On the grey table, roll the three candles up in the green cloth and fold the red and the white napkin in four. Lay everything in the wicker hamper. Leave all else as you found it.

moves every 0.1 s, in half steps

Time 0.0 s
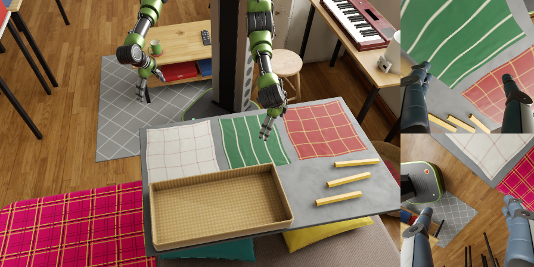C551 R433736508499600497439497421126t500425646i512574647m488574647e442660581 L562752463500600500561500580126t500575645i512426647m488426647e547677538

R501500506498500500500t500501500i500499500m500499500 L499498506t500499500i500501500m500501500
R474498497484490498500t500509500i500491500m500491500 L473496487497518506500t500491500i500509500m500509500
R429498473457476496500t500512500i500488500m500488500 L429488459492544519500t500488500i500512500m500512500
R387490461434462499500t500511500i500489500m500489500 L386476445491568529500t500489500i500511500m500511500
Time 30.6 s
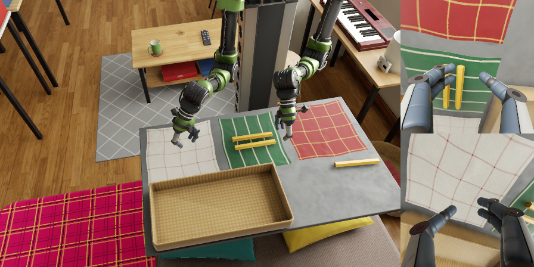C551 R472753445501600501578499562038t500472645i512526647m488527647e515731529 L575756456500600500519500402043t500531645i512470647m488470646e616729541

L646502448498492500500
L646502448500492500500
L646502448500492500500
L646502448500492500500
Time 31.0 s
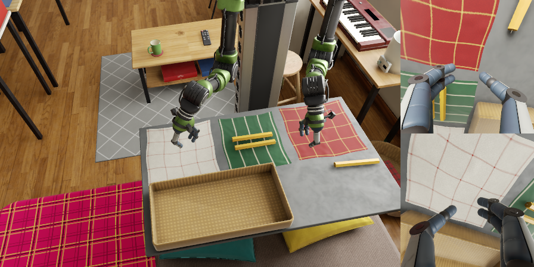C551 R472752445501600500578499562038t500472645i512526647m488527647e515731529 L599757447499600501523501403044t500531645i512470647m488470646e622730541

L646502448498492498500
L646502448498492498500
L646502448498492498500
L643502449498492500500
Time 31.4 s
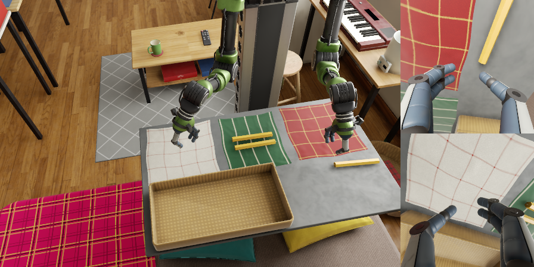C551 R472752445501600500578499562038t500472645i512526647m488527647e515731529 L623757437500600500527500404044t500531645i512470647m488470646e627729537

L628500455498492500500
L605500464
L566500478
hold
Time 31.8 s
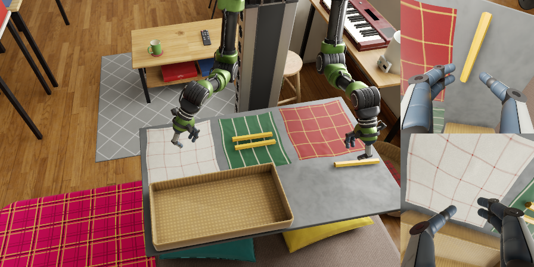C551 R472752445501600501578499562038t500472645i512526647m488527647e515731529 L639758432499600500530500405044t500531645i512470647m488470646e631727531

hold
L502498502
hold
hold
L492516499500502500500
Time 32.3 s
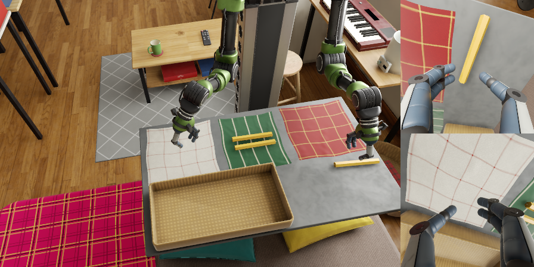C551 R472752445501600501578499562038t500472645i512526647m488527647e515731529 L640758431500600500530500405044t500531645i512470647m488470646e631727531

L484536498500506500500
L476558498500508500500
L478570499500510500500
L484568500500508500500
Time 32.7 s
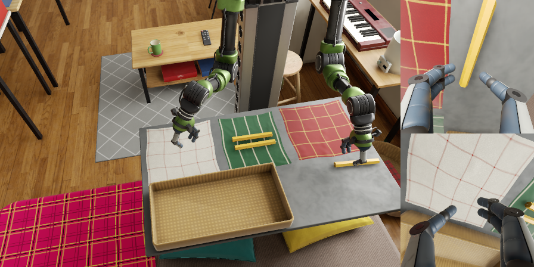C551 R472752445501600501578499562038t500472645i512526647m488527647e515731529 L637767430500600500526500403044t500531645i512470647m488470646e631728532

L492560501
L496546501
L500534502
L500520502
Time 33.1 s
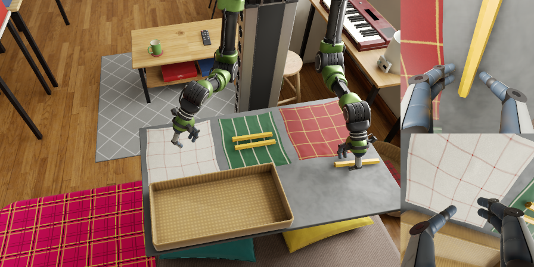C551 R472752445501600501578499562038t500472645i512526647m488527647e515731529 L636775430500600500524500403044t500531645i512470647m488470646e630728533

hold
hold
Lt500497500i500505500m500504500
Lt500496500m500505500
Li500505500
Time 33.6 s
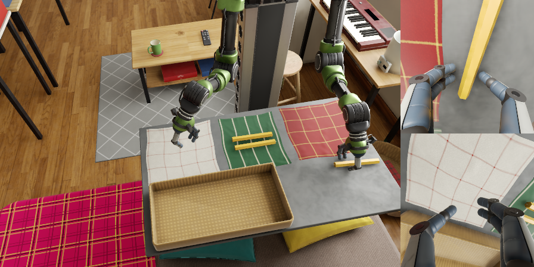C551 R472752445501600500578499562038t500472645i512527647m488527647e515731529 L636776430500600500524500403039t500529645i512472647m488472646e630728534

Lt500496500i500505500m500505500
Lt500496500i500505500m500505500
Lt500496500i500505500m500505500
Lt500496500i500505500m500505500
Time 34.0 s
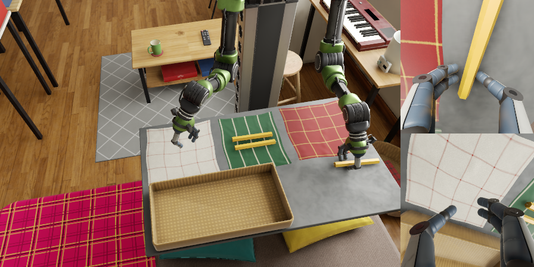C551 R472752445501600501578499562038t500472645i512526647m488527647e515731529 L636776430500600500525500403030t500524645i512477647m488478646e630728534

Lt500496500i500505500m500505500
Lt500496500i500505500m500505500
Lt500501500i500505500m500502500
Li500505500m500499500
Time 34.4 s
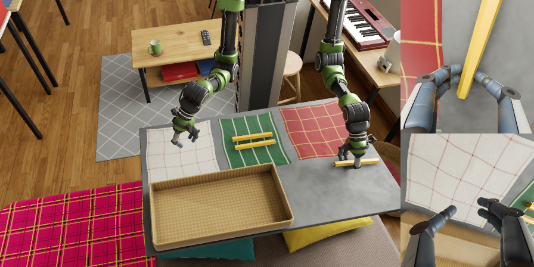C551 R472752445501600500578499562038t500472645i512526647m488527647e515731529 L636776430500600500524500403023t500522645i512482647m488481647e630728534

Li500505500
Li500505500
Li500505500
Lt500499500i500502500m500502500
Lt500494498i500504498m500505498
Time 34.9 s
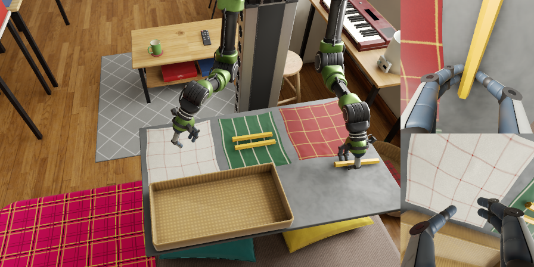C551 R472752445501600500578499562038t500472645i512526647m488527647e515731529 L636776431500600500525500403023t500524645i512486647m488481647e630728534

Lt500490497i500507497m500508498
Lt500489497i500508497m500508498
Li500508497m500507498
Lm500507498
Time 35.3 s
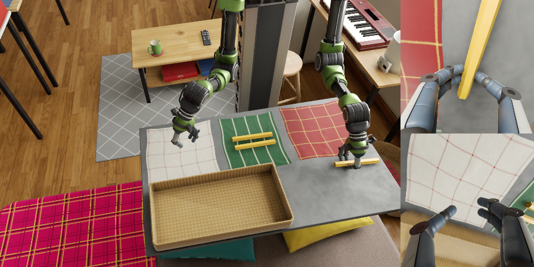C551 R472752445501600501578499562038t500472645i512526647m488527647e515731529 L636776430500600500524500403020t500522645i512487646m488483646e630728534

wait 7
L502490502
L502480502
L502462500
L500452500
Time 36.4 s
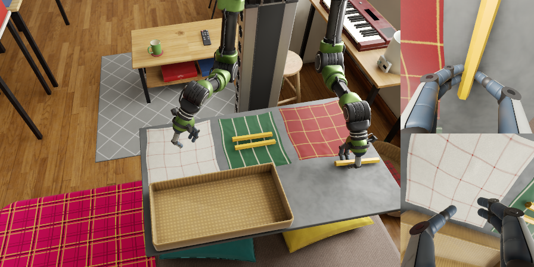C551 R472752445501600501578499562038t500472645i512526647m488527647e515731529 L636773430500600500524500403020t500522645i512487646m488483646e630728534

L500460500
hold
hold
hold
